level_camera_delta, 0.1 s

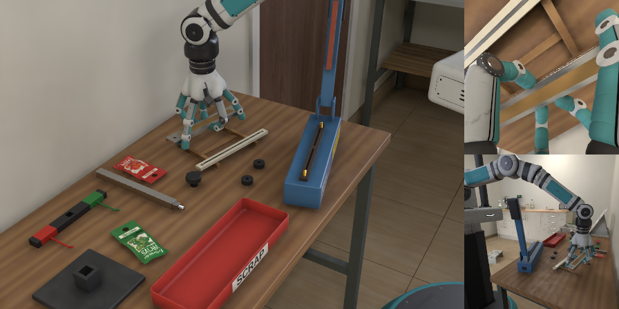R -81 686 1188, 0 100 0, -71 0 71, 34, tips 0 -25 132, 93 -30 143, 15 20 132, -15 20 133, -92 -30 144. Base. Camera 731, -1 54 84, 100 3 0

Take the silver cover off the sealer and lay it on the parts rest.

R499518500500500500485t500508494i496502501m498493497r501493497l502501501 B500500500
